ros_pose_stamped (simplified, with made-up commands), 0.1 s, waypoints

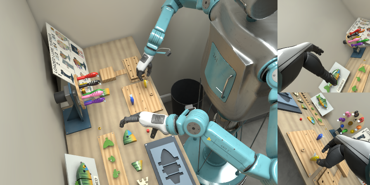R 379 -265 100, 0 0 -100, 92 39 0, 17, tips 15 25 124, 15 69 126, 6 43 74. L 535 186 362, 45 -25 -86, -74 43 -51, 96, tips 15 12 123, 21 -106 124, 4 -106 125. Base. Camera 622 674 1182, -13 -61 -78, -95 30 -8
right_pose: {position: {x: 0.3790, y: -0.2652, z: 0.1004}, orientation: {x: -0.551, y: -0.835, z: 0.001, w: 0.000}}
right_gripper: {position: 0.0166}
right_thumb: {thumb_x: 0.0152, thumb_y: 0.0245, thumb_z: 0.1240}
right_index: {index_x: 0.0151, index_y: 0.0689, index_z: 0.1256}
right_middle: {middle_x: 0.0062, middle_y: 0.0433, middle_z: 0.0737}
left_pose: {position: {x: 0.5352, y: 0.1860, z: 0.3619}, orientation: {x: -0.480, y: 0.836, z: -0.228, w: 0.139}}
left_gripper: {position: 0.0960}
left_thumb: {thumb_x: 0.0152, thumb_y: 0.0120, thumb_z: 0.1231}
left_index: {index_x: 0.0212, index_y: -0.1057, index_z: 0.1242}
left_middle: {middle_x: 0.0041, middle_y: -0.1062, middle_z: 0.1253}
base: {forward: 0.0000, left: 0.0000, turn_left: 0.000}

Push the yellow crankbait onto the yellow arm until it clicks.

right_pose: {position: {x: 0.3794, y: -0.2649, z: 0.0970}, orientation: {x: -0.550, y: -0.835, z: -0.002, w: -0.002}}
right_gripper: {position: 0.0173}
right_thumb: {thumb_x: 0.0156, thumb_y: 0.0246, thumb_z: 0.1240}
right_index: {index_x: 0.0149, index_y: 0.0685, index_z: 0.1256}
right_middle: {middle_x: 0.0058, middle_y: 0.0434, middle_z: 0.0731}
left_pose: {position: {x: 0.5345, y: 0.1860, z: 0.3619}, orientation: {x: -0.480, y: 0.836, z: -0.226, w: 0.138}}
base: {forward: 0.0001, left: -0.0002, turn_left: 0.000}
